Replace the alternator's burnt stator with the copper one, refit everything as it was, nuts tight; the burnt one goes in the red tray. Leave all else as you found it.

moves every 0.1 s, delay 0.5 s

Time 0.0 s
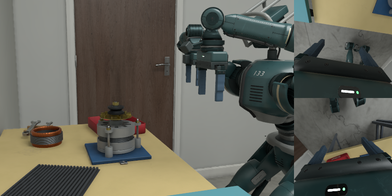C509 R551542595501600500521500402110e552499669 L547536482499600500478500598110e618501469

hold
R500498500 L500498500
R500492500e500492500 L500492500e500492500
R500485500e500484500 L500485500e500484500
R500479500e500479500 L500479500e500479500
R500474500e501477499 L500474500e499477501
R500474500e501478499 L500474500e499477501
R500478500e500479500 L500478500e500479500
R500479500e500479500 L500479500e500479500
R500480500e500480500 L500480500e500480500
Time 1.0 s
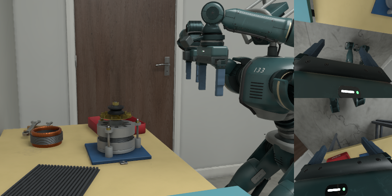C509 R551535596501600500521500402110e552493669 L547530482499600500478500598110e618495469

R500481500e500481500 L500481500e500481500
R500482500e500481500 L500482500e500481500
R500482500e500481500 L500482500e500481499
R500482500e499481500 L500482500e500481499
R500486500e499482501 L500486500e501482498
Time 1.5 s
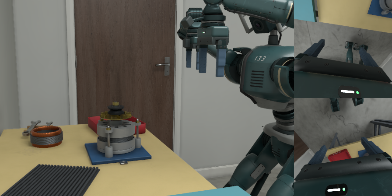C509 R551523595501600500521500402110e553481669 L547517482499600500479500598110e618484469

R500492500e499488501 L500492500e501488499
R500498500
hold
L500500500
hold
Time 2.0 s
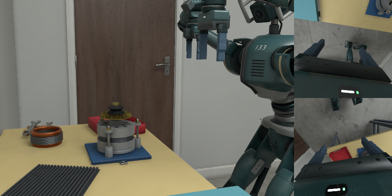C509 R551513595501600500521500402110e552471669 L547508482499600500478500598110e618473469

hold
B503499504
B509496514
B518492527
B526488539
B534485550
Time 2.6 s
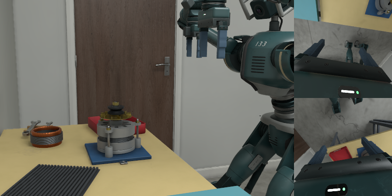C509 R551513595501600500521500402110e552470670 L547508482499600500478500598110e618472469

B541483560
B546482568
B549480573
B551480576
B553480578
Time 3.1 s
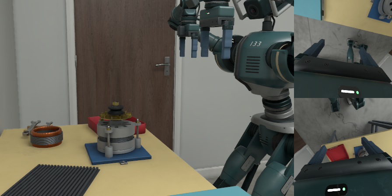C509 R537513586501600500534500406110e533470661 L549507473499600500466500594110e621472469

B551480576
B548480572
B545482566
B540484560
B534486550
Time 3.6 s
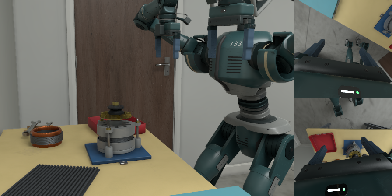C509 R516513563501600500557500418110e489470632 L555507457499600500443500582110e626472472

B526489539
B518492527
B509496515
hold
hold
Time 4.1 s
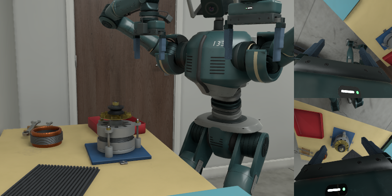C509 R501513537501600501575500433110e459470598 L565508443500600500425500566110e631472475

hold
hold
hold
R496502498500512500500
R491505496500526500500
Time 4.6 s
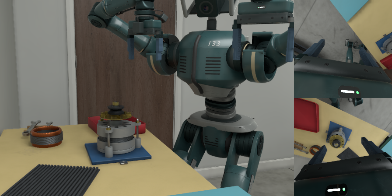C509 R499513531500600501578500437110e454470590 L568508441500600500422500562110e632472476

R487508495500536500500
R485509494500541500500e500496508
R484510494499542500500e501495508
R484510494499543500500e501496507
R483510493500544500500e501497505
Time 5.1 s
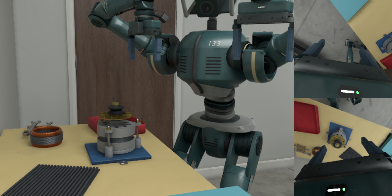C509 R497514531501600501565500424110e454470591 L568508441500600500422500562110e631472476

R483509493500543500500e501497503
R484510493500543500500e501497503
R484510493499544500500e501497502
R484510493499543500500e502497502
R484510494500543500500e502497501
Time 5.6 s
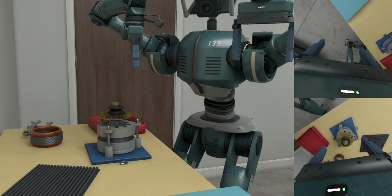C509 R489519527501600500492500400110e454468594 L568508441500600500422500562110e631473476

R485511494500543500500e502497499
R486511494500544500500e503496499
R488513496500543500500e503496499
R491514497500542500500e503497498
R495515498500538500500e503497498
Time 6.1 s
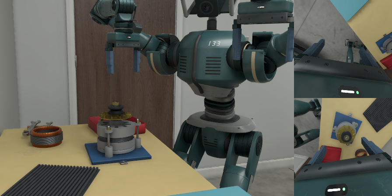C509 R479525523500600500417500444110e455467595 L568508441500600500422500562110e631473476

R498513499500530500500e503497498
R499507499500518500500
hold
hold
hold
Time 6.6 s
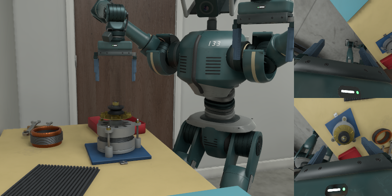C509 R474532522500600500401500510110e456465594 L568508441500600500422500562110e631473476

R497492503500507500460
R493487507500515500460
R482493515499521500460
R472504523500525500460e486512527
R464512529500528500460e478525533
